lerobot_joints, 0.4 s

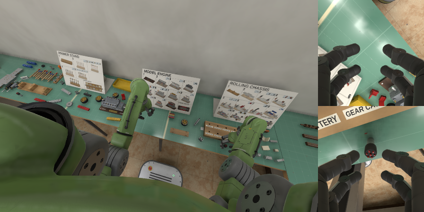R joints 29 -20 76 26 136 120 -143, 371 -371 60, -25 8 -97, -28 -96 -1, 32, tips 18 -24 146, 18 24 147, -18 23 147, -18 -23 147. L joints -1 -44 86 67 55 -141 11, 402 189 193, -1 0 -100, -71 71 0, 32, tips 19 24 146, 18 -24 146, -18 -24 147, -18 23 146. Torso joints 814. Base. Camera 98 17 846, 50 13 -85, 26 -97 0
{"right_j1.pos": 28.6, "right_j2.pos": -19.8, "right_j3.pos": 76.4, "right_j4.pos": 25.7, "right_j5.pos": 136.2, "right_j6.pos": 119.8, "right_j7.pos": -143.4, "right_grip.pos": 25, "right_thumb_x.pos": 18.4, "right_thumb_y.pos": -23.8, "right_thumb_z.pos": 146.5, "right_index_x.pos": 18.4, "right_index_y.pos": 24.1, "right_index_z.pos": 146.7, "right_middle_x.pos": -18.4, "right_middle_y.pos": 23.4, "right_middle_z.pos": 146.9, "right_ring_x.pos": -18.4, "right_ring_y.pos": -23.4, "right_ring_z.pos": 146.9, "left_j1.pos": -1.3, "left_j2.pos": -44.2, "left_j3.pos": 86.3, "left_j4.pos": 66.9, "left_j5.pos": 54.6, "left_j6.pos": -140.8, "left_j7.pos": 10.8, "left_grip.pos": 26, "left_thumb_x.pos": 18.6, "left_thumb_y.pos": 24.1, "left_thumb_z.pos": 146.3, "left_index_x.pos": 18.4, "left_index_y.pos": -24.1, "left_index_z.pos": 146.5, "left_middle_x.pos": -18.4, "left_middle_y.pos": -23.8, "left_middle_z.pos": 146.5, "left_ring_x.pos": -18.4, "left_ring_y.pos": 23.5, "left_ring_z.pos": 146.4, "t1.pos": 814.0, "forward.pos": 0.0, "left.pos": 0.0, "turn_left.pos": 0.0}

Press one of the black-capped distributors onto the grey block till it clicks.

{"right_j1.pos": 28.6, "right_j2.pos": -18.9, "right_j3.pos": 73.1, "right_j4.pos": 26.2, "right_j5.pos": 137.9, "right_j6.pos": 116.8, "right_j7.pos": -141.7, "right_grip.pos": 25, "right_thumb_x.pos": 18.4, "right_thumb_y.pos": -24.0, "right_thumb_z.pos": 146.8, "right_index_x.pos": 18.4, "right_index_y.pos": 23.6, "right_index_z.pos": 147.0, "right_middle_x.pos": -18.4, "right_middle_y.pos": 23.6, "right_middle_z.pos": 147.0, "right_ring_x.pos": -18.4, "right_ring_y.pos": -23.6, "right_ring_z.pos": 147.0, "left_j1.pos": -1.3, "left_j2.pos": -44.2, "left_j3.pos": 86.3, "left_j4.pos": 67.0, "left_j5.pos": 54.6, "left_j6.pos": -140.7, "left_j7.pos": 10.7, "left_grip.pos": 25, "left_thumb_x.pos": 18.7, "left_thumb_y.pos": 24.0, "left_thumb_z.pos": 146.0, "left_index_x.pos": 18.4, "left_index_y.pos": -24.4, "left_index_z.pos": 146.6, "left_middle_x.pos": -18.4, "left_middle_y.pos": -23.8, "left_middle_z.pos": 146.5, "left_ring_x.pos": -18.4, "left_ring_y.pos": 23.9, "left_ring_z.pos": 146.5, "t1.pos": 814.0, "forward.pos": -0.1, "left.pos": 0.1, "turn_left.pos": 0.0}
